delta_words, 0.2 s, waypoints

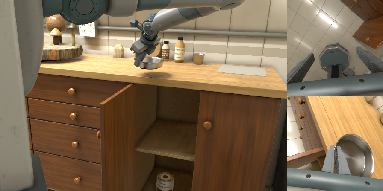R -22 223 1235, -24 71 66, 71 -34 62, 6. L -481 9 938, 0 100 0, 89 0 45, 128. Camera 1189, 1 30 96, 100 -2 0

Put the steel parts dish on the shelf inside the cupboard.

R right 20 up 11 near 71 ccw 4 close 6 L near 1 tipaway 0
